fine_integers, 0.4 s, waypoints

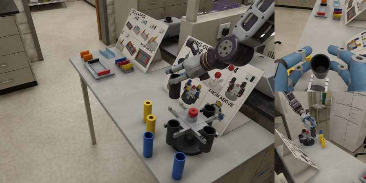R 774 -121 254, 60 -48 -63, -62 -78 0, 30, tips 18 -23 146, 18 23 147, -18 27 147, -18 -26 147. Base. Camera 792 602 680, 14 -80 -58, -99 -17 0
77415,-12064,25383,24644,-8534,11631,2954,1838,-2296,14645,1842,2258,14680,-1842,2655,14704,-1842,-2647,14697,0,0,0

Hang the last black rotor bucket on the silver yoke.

75496,-9841,23621,24503,-8722,11617,3001,1838,-2315,14628,1842,2288,14689,-1842,450,14003,-1842,-445,13996,7,-8,-2
